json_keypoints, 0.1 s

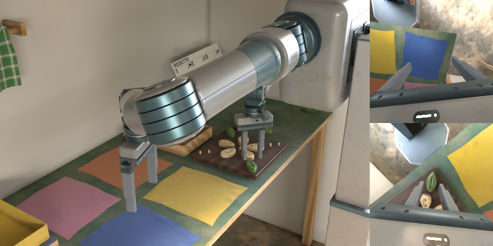R 293 -95 76, 0 0 -100, 71 70 0, 47. L 337 473 222, 0 0 -100, -27 96 0, 128. Base. Camera -330 1215 890, 52 -74 -43, -82 -57 -2
{"right": {"points": [293.7, -94.5, 196.0, 269.6, -118.0, 76.2, 316.9, -71.2, 75.9]}, "left": {"points": [336.3, 473.0, 342.0, 316.9, 544.1, 221.8, 356.2, 401.4, 222.1]}, "base": [0.0, 0.0, 0.000]}

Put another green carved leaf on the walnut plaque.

{"right": {"points": [303.1, -123.1, 196.5, 280.4, -148.3, 76.6, 324.5, -98.4, 76.3]}, "left": {"points": [336.4, 473.2, 341.8, 317.0, 544.5, 221.7, 356.3, 401.8, 221.9]}}
